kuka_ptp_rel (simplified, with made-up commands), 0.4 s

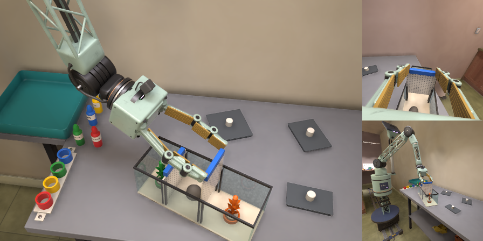R joints -39 47 121 66 -64 -11, 825 288 1013, 87 -36 -35, -38 -92 0, 93. Torso joints 147. Base. Camera 830 -215 1653, -9 69 -72, 99 13 0

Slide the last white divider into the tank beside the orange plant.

PTP_REL {A1 -0.06, A2 4.71, A3 -0.71, A4 -1.62, A5 -1.72, A6 4.00}
GRIP(84.3)
